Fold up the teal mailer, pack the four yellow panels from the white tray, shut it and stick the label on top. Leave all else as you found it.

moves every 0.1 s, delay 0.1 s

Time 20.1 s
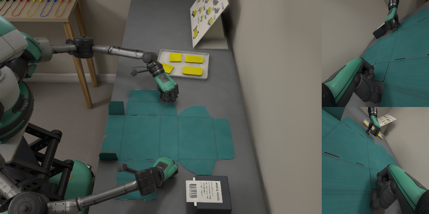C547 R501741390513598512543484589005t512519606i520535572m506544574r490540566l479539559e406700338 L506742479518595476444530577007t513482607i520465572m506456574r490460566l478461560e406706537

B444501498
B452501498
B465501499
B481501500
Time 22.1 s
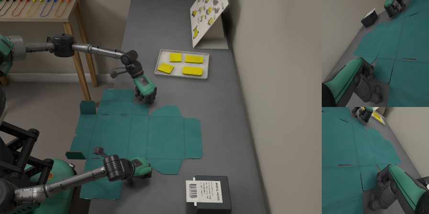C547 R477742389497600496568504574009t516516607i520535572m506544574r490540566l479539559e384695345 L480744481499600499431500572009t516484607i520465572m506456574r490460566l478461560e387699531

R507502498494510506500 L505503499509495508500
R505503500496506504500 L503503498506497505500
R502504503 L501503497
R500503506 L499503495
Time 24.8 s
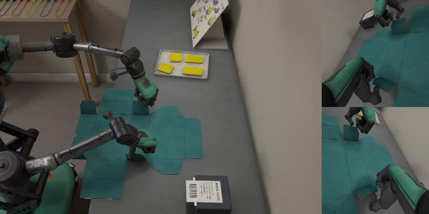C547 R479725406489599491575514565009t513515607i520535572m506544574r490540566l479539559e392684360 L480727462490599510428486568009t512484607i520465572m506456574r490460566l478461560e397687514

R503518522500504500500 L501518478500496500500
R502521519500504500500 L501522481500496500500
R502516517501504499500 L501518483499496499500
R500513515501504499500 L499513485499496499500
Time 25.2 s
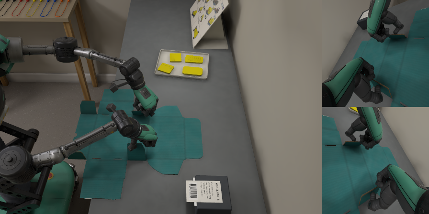C547 R480730416488599491578515561009t516516607i520535572m506544574r490540566l479539559e394686365 L481733453489599510425485564009t516484607i520465572m506456574r490460566l478461560e398689508

R499513511500503499500 L498513489499496500500
R500514508500503499500 L500514492500497500500
R500513505500503500500 L501513495500497500500
R500508502 L500510497
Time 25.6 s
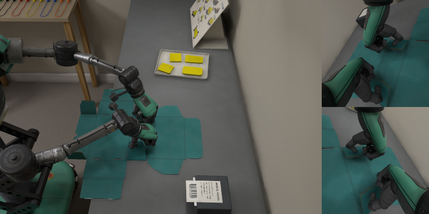C547 R480735421489599492581514557009t516515607i520535572m506544574r490540566l479539559e394689368 L480738448488599509421486560009t516484607i520465572m506456574r490460566l478461560e398692505

R500489498 L500497501
R498471494e500485492 L499484504500501499500
R488459487502499497500 L498473506500503499500
R474461479503500495500 L495471505499505499500
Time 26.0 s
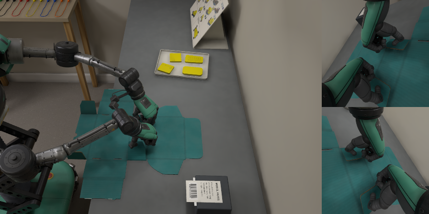C547 R480732420488599492582514555009t516515607i520535572m506544574r490540566l479539559e394687367 L481738448489599508421486559009t516484607i520465572m506456574r490460566l478461560e398692506

R461470472505501492500 L488473501498507498500
R452480469507502491500 L479479497496509496500e494499526
R448489467507502491500 L472488494494511495500e491504532
R449493465506502491500 L469494493494511495500e489509531
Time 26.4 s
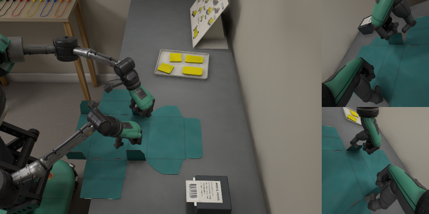C547 R466720410499600499584502555009t516515607i520535572m506544574r490540566l479539559e384685343 L476727448493600506426490567009t516484607i520465572m506456574r490460566l478461560e397689512

R451500462505502492500 L469499492494512495500e489513526
R454504459505502493500 L471502492494513495500e488513522
R455508457505503494500 L474511492495513497500
R456510457504503494500 L478520493497514499500
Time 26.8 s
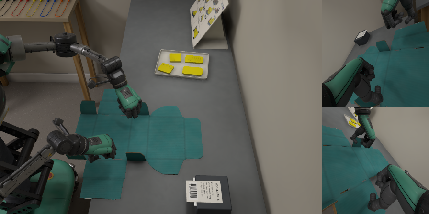C547 R449719397510599505584488552009t516515607i520535572m506544574r490540566l479539559e361687321 L466726445501600500437501577009t516484607i520465572m506456574r490460566l478461560e392694524

R457514457504503494500 L483527495499514500500
R461517460504502494500 L487528496499513500500
R474523474502501496500 L491524497500510500500
R488525489 L493517498500508500500
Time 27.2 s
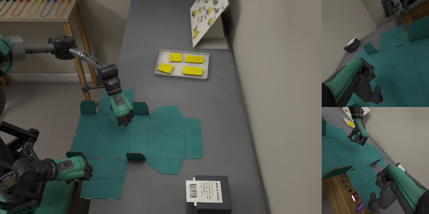C547 R432724380520597511585477548009t516515607i520535572m506544574r490540566l479539559e332681311 L457734442502600496453505588009t516484607i520465572m506456574r490460566l478461560e389700526

R498518498 L497510499
hold
R500501500
hold
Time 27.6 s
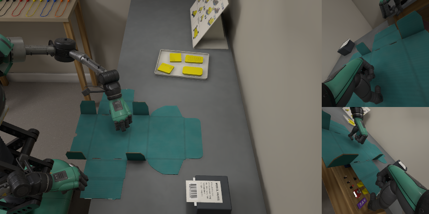C547 R428732376523597512584474547009t516515607i520535572m506544574r490540566l479539559e327680310 L455741441502600495461505592009t516484607i520465572m506456574r490460566l478461560e388702526

hold
hold
R500509500 L500505501
R500518499 L500509501
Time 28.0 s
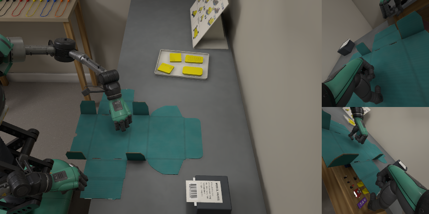C547 R427732375522597512584474547009t516515607i520535572m506544574r490540566l479539559e327680310 L455741441502600495461505592009t516484607i520465572m506456574r490460566l478461560e388702526

R500526499 L499513501
R502528499 L500512500
R510524499
R520517499 L500510499
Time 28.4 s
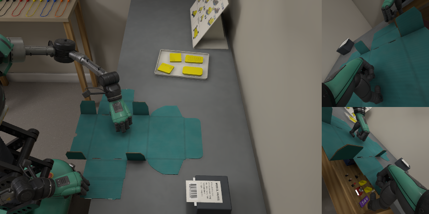C547 R428741375522597512584474547009t516515607i520535572m506544574r490540566l479539559e329682310 L455743442503600495461505592008t516484607i520465572m506456574r490460566l478461560e388703526

R523509499
R519502499500501500500
R512490498
R507480498500502499500
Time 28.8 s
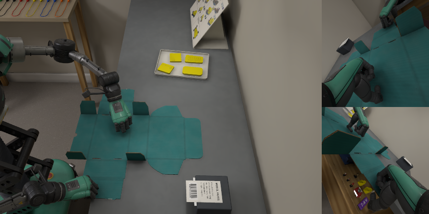C547 R434745375522597512584474547009t516515607i520535572m506544574r490540566l479539559e336686312 L455744442503600496461505592008t516484607i520465572m506456574r490460566l478461560e388703526

R505472499501502498500 L500509499
R505468502501503498500
R506463507501504498500
R506459512501504498500
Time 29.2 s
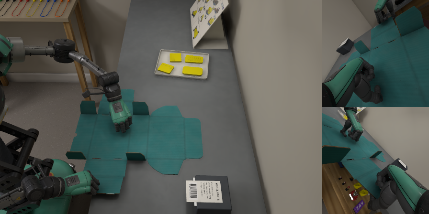C547 R437735375525596513585472544009t516515607i520535572m506544574r490540566l479539559e335685311 L455744442502600496461505592008t515484607i520465572m506456574r490460566l478461560e388703526

R507456520502504498500
R506456527502505497500e517497503
R505460536501505497500e526498506
R504465541501505497500e532501509
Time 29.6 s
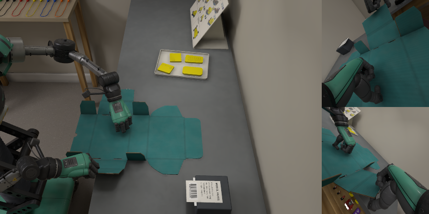C547 R439717383529595513587468538009t516515607i520535572m506544574r490540566l479539559e339684312 L455744442503600496461505592008t515484607i520465572m506456574r490460566l478461560e388703526

R504474546501505497500e539504513
R503482547501505497500e542505517 Le499501501
R503490545501505498500e541506520
R503495541501504498500e537505521
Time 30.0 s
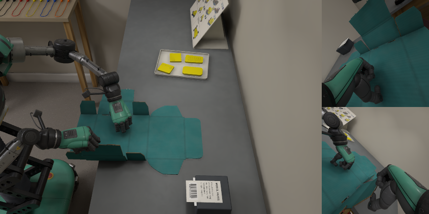C547 R440706400534593512588464531009t516515607i520535572m506544574r490540566l479539559e354685317 L455744442502600496461505592008t515484607i520465572m506456574r490460566l478461560e388703526

R502501533501503498500
R502503522500502498500
R501504496500500500500
R500504470500497502500
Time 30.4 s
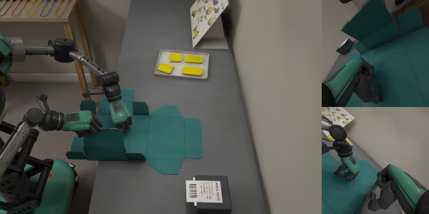C547 R440704413538592511588461526009t516515607i520535572m506544574r490540566l479539559e366687325 L455744442503600496461505592008t515484607i520465572m506456574r490460566l478461560e388703526

R498507449499494504500
R494511441498491506500
R489517442497487508500
R482518451496483509500
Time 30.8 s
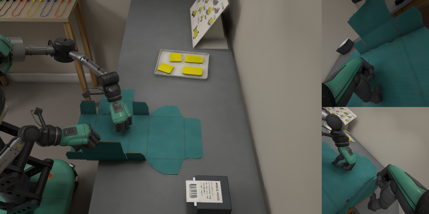C547 R438707397532594512588466534009t516515607i520535572m506544574r490540566l479539559e351685316 L455744442503600496461505592008t515484607i520465572m506456574r490460566l478461560e388703526

R469507479497480508500
R459495509497478507500
R461495535497478507500
R470504549497479509500
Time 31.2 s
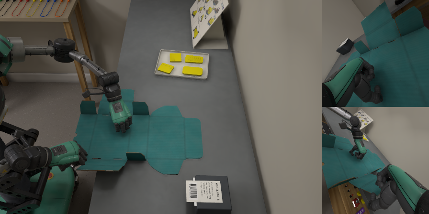C547 R426711388519597514579477557009t516515607i520535572m506544574r490540566l479539559e336681311 L455744442503600496461505592008t515484607i520465572m506456574r490460566l478461560e388703526

R479513557497479510500e544507511
R483517558497481510500
R485521557498484509500
R487527554499490508500
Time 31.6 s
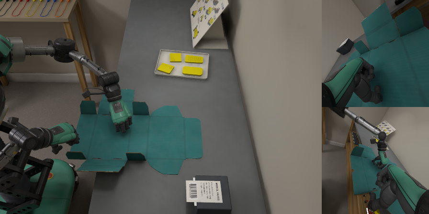C547 R415714406505599512563487577009t516515607i520535572m506544574r490540566l479539559e351683316 L455744442503600496461505592008t515484607i520465572m506456574r490460566l478461560e388703526

R491538546501502504500
R494546536503513500500
R495542526504516497500
R497531518504514497500
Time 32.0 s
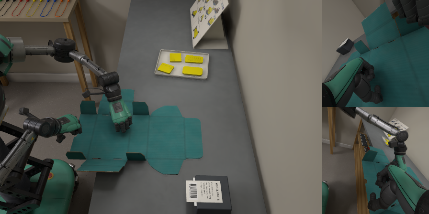C547 R409729428496599512561493579009t516515607i520535572m506544574r490540566l479539559e365691324 L455744442503600496461505592008t516484607i520465572m506456574r490460566l478461560e388703526

R499517510502508498500
hold
hold
hold
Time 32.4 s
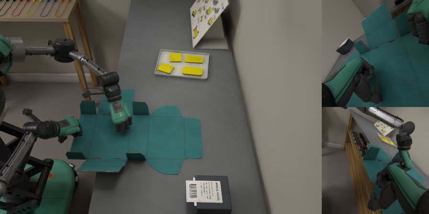C547 R408737433501599516570488570009t516515607i520535572m506544574r490540566l479539559e366696327 L455744442503600496461505592008t515484607i520465572m506456574r490460566l478461560e388703526

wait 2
R503501498
hold
R503501499
R502501500
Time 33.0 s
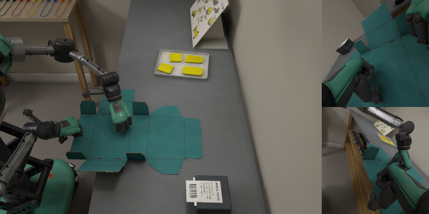C547 R409737433501599516570488570009t516515607i520535572m506544574r490540566l479539559e366696326 L455744442503600496461505592008t515484607i520465572m506456574r490460566l478461560e388703526

hold
R501502500500501500500
R502509499500507498500 L500512499
R504517498500514496500 L500514499
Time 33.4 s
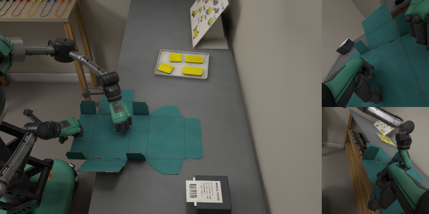C547 R409737433501599516570488570009t516515607i520535572m506544574r490540566l479539559e366696326 L455744442503600496461505592008t515484607i520465572m506456574r490460566l478461560e388703526

R511520498501517495500e500514505 L500515499
R519519499501516495500
R522512499501510497500
R521505498
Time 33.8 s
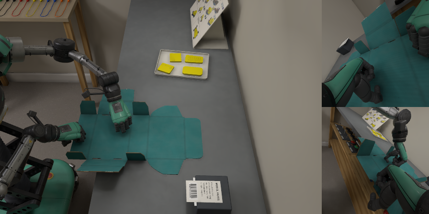C547 R413744433511598516582482554009t516515607i520535572m506544574r490540566l479539559e366701328 L455744442503600496461505592008t515483606i520465572m506456574r490460566l478461560e388703526

R514495499500501500500
R506490499
R504485499
R505482500
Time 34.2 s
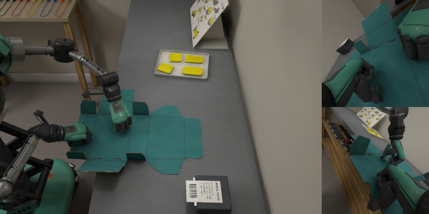C547 R418743432513598516584481550009t516515607i520535572m506544574r490540566l479539559e368702330 L455744442503600496461504592008t515483606i520465572m506456574r490460566l478461560e388703526

R507479500
R510477500
R514478500
R517479499e508487503
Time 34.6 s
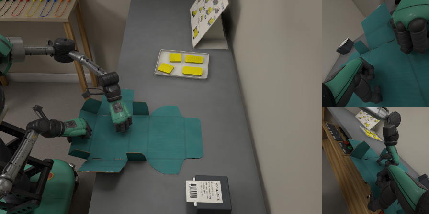C547 R419737432513598516584481550010t516514608i520535572m506544574r490540566l479539559e369699330 L455744442503600496461504592008t515483606i520465572m506456574r490460566l478461560e388703526

R520483499e508488503
R521486499
R521490500
R519493499 L500514500
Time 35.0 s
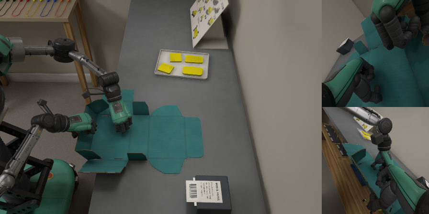C547 R427728432513598516584481551011t516514608i520535572m506544574r490540566l479539559e372695331 L455744441503600496461504592007t515483606i520465572m506456574r490460566l478461560e388703526

R516496499
R511499499
R497504500
R482508501500499501500
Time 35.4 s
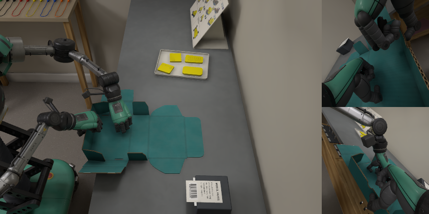C547 R432726432513598516584481550011t517514608i520535572m506544574r490540566l479539559e374694333 L455744441503600496461505592007t515483606i520465572m506456574r490460566l478461560e388703526

R472504501499492503500
R470495501497486505500
R476489501496484505500
R484489502497486505500
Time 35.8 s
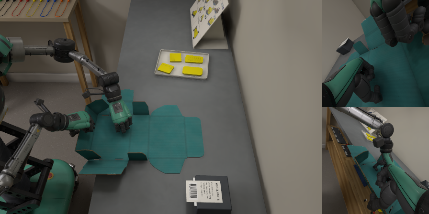C547 R422726432509598515579484559009t516515607i520535572m506544574r490540566l479539559e371694330 L455744441503600496461504592007t515482606i520465572m506456574r490460566l478461560e388703526

R493494501498492504500
R498498500499497502500
hold
R502502499
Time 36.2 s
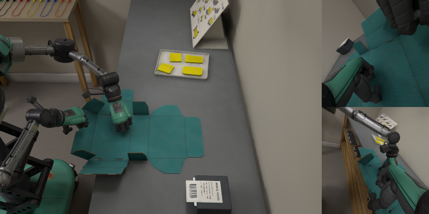C547 R417723433503599512572489569009t516515607i520535572m506544574r490540566l479539559e372691330 L455744441503600496461505592007t515482606i520465572m506456574r490460566l478461560e388703526

R503501499 L500512500
R507498499499496501500 L501499502499498501500
R513493498498491500500e505492502 L502481504498495501500
R518490498497486500500 L503459509498491500500
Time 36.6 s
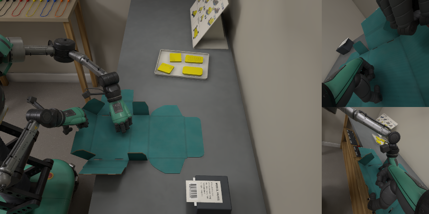C547 R418723432502599512571490570009t516515607i520535572m506544574r490540566l479539559e372691330 L455744442502600497460504592007t515482606i520465572m506456574r490460566l478461560e388702526

R519487499497484500500 L502446516498488499500
R522489500498483500500 L499452530498485498500
R526494501498483500500 L496466545497483498500e478485538
R530501503498483499500 L494477555496482498500e469488544
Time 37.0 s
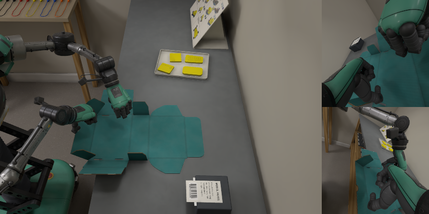C547 R426718432500600508554494584009t516515607i520535572m506544574r490540566l479539559e376688333 L456725448504600494446507584009t516484607i520465572m506456574r490460566l478461560e387696532

R533506505499483498500 L491482558496482497500e463490544
R534510506500484498500 L482492556496483497500e455492544
R534512505500484498500 L471500551496485496500
R530518505500485498500 L462508546496487496500
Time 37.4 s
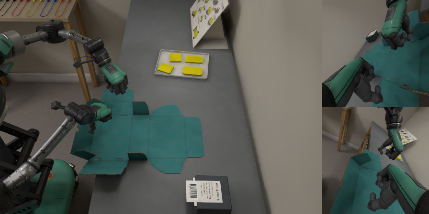C547 R439720433499600506532495595009t516515607i520535572m506544574r490540566l479539559e383690342 L451718471511599491427514567009t516484607i520465572m506456574r490460566l478461560e371692551

R523525505500485498500 L458513543496489495500
R513532504500487499500 L459521539497490496500
R506534502500490499500 L463527535497491496500
R501531501499493499500 L476530522498494498500
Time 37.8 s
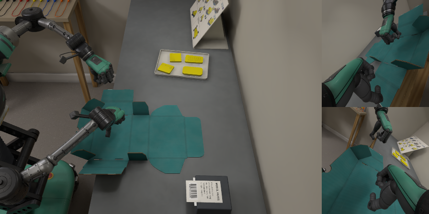C547 R449729436500600506511494599009t516515607i520535572m506544574r490540566l479539559e388694353 L435723489520597488418523552009t516484607i520465572m506456574r490460566l478461560e344684565

R500523500500494499500 L490529509
R500513501 L499520501
R501506500500499500500 L501509500
R500500500
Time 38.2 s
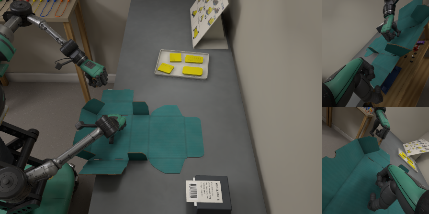C547 R449739436500600506503494600009t516515607i520535572m506544574r490540566l479539559e388699356 L429734494522597487416526548009t516484607i520465572m506456574r490460566l478461560e334680567

hold
hold
hold
R499499500
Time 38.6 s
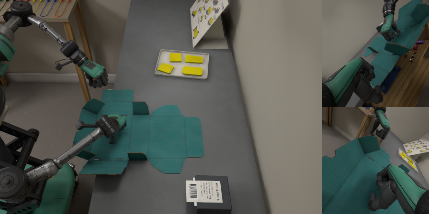C547 R449739436500600505503495600009t516515607i520535572m506544574r490540566l479539559e388699356 L429734494522597487416526548009t516484607i520465572m506456574r490460566l478461560e335680567

L500500500
hold
hold
R499504500e500498499 L500509500
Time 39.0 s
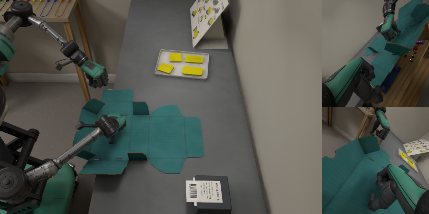C547 R449739436500600505503495600009t516515607i520535572m506544574r490540566l479539559e388699356 L429734494522597487416526548009t516484607i520465572m506456574r490460566l478461560e335680567

R498509500 L501518501
R498512500 L501525501
R499513500 L503527501
L512523501
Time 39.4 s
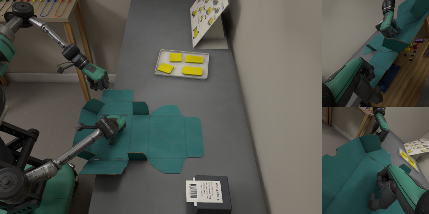C547 R449741436500600505503495600009t516516607i520535572m506544574r490540566l479539559e388699355 L429739495522597487416526548009t516484607i520465572m506456574r490460566l478461560e336682567

R500511501 L521515501
R500511501500500501500 L523507500
L519501500
L512491501
